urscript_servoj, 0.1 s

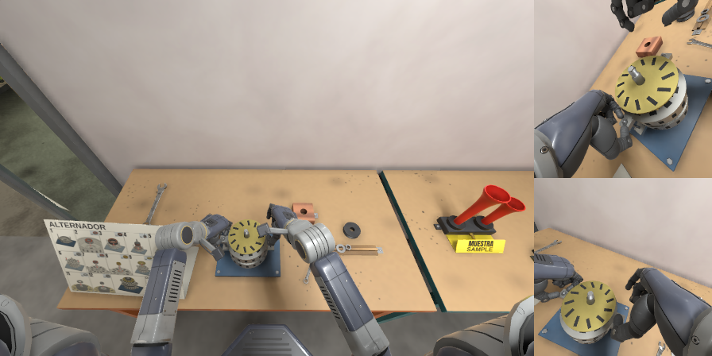R joints -14 -5 -13 110 0 -59 33, 420 -1 197, 5 40 -91, 100 1 6, 33, tips 16 14 110, 15 80 110, 7 43 74, -10 40 66, -21 39 59. L joints -10 -5 12 101 21 -65 -35, 420 154 116, -1 1 -100, -87 50 1, 6, tips 18 -32 107, 18 -62 108, 7 -43 74, -10 -40 66, -21 -40 59. Torso joints 803. Base. Head 0 50. Camera 111 1 810, 64 0 -77, 0 -100 0
servoj([-0.2363, -0.0788, -0.2279, 1.9159, -0.0078, -1.0355, 0.5772]) # right
rq_move(167) # right
set_thumb([0.016, 0.014, 0.110]) # right
set_index([0.015, 0.080, 0.110]) # right
set_middle([0.007, 0.043, 0.074]) # right
set_ring([-0.010, 0.040, 0.066]) # right
set_little([-0.021, 0.039, 0.059]) # right
servoj([-0.1751, -0.0947, 0.2034, 1.7597, 0.3650, -1.1290, -0.6060]) # left
rq_move(240) # left
set_thumb([0.018, -0.032, 0.107]) # left
set_index([0.018, -0.062, 0.108]) # left
set_middle([0.007, -0.043, 0.074]) # left
set_ring([-0.010, -0.040, 0.066]) # left
set_little([-0.021, -0.040, 0.059]) # left
set_torso([0.803])
set_base([0.000, 0.000, 0.0000])
set_head([0.0013, 0.8715])

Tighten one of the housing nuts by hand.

servoj([-0.2360, -0.0779, -0.2277, 1.9157, -0.0071, -1.0364, 0.5768]) # right
set_thumb([0.016, 0.013, 0.109]) # right
set_little([-0.021, 0.039, 0.060]) # right
servoj([-0.1485, -0.1625, 0.0325, 1.8127, 0.0269, -1.0144, -0.0424]) # left
rq_move(239) # left
set_index([0.018, -0.061, 0.108]) # left
set_middle([0.007, -0.044, 0.075]) # left
set_ring([-0.010, -0.040, 0.065]) # left
set_base([0.000, 0.000, 0.0003])
